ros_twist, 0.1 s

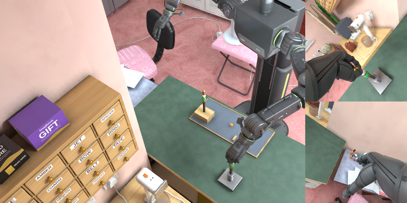R 456 -349 316, 0 0 -100, 100 0 0, 81, tips 13 -10 103, 18 89 104, 3 90 105, -11 90 102, -24 88 86. L 643 442 210, -1 0 -100, -100 -3 1, 1, tips 19 -35 102, 21 -51 105, 3 -45 103, -8 -33 51, -18 -33 45. Base. Camera 1162 920 1433, -26 -60 -76, -83 53 -14

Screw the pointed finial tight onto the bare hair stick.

right_twist: {linear: {x: 0.000, y: 0.000, z: 0.000}, angular: {x: 0.00, y: 0.00, z: 0.00}}
right_gripper: {position: 0.081}
right_thumb: {thumb_x: 0.000, thumb_y: 0.000, thumb_z: 0.000}
right_index: {index_x: 0.000, index_y: 0.000, index_z: 0.000}
right_middle: {middle_x: 0.000, middle_y: 0.000, middle_z: 0.000}
right_ring: {ring_x: 0.000, ring_y: 0.000, ring_z: 0.000}
right_little: {little_x: 0.000, little_y: 0.000, little_z: 0.000}
left_twist: {linear: {x: 0.003, y: 0.012, z: -0.004}, angular: {x: -0.01, y: 0.04, z: -1.33}}
left_gripper: {position: 0.000}
left_thumb: {thumb_x: -0.016, thumb_y: 0.035, thumb_z: 0.024}
left_index: {index_x: 0.005, index_y: -0.027, index_z: 0.011}
left_middle: {middle_x: -0.003, middle_y: -0.014, middle_z: 0.007}
left_ring: {ring_x: 0.000, ring_y: 0.001, ring_z: -0.012}
left_little: {little_x: 0.000, little_y: 0.000, little_z: 0.000}
cmd_vel: {linear: {x: 0.000, y: 0.000}, angular: {z: 0.00}}
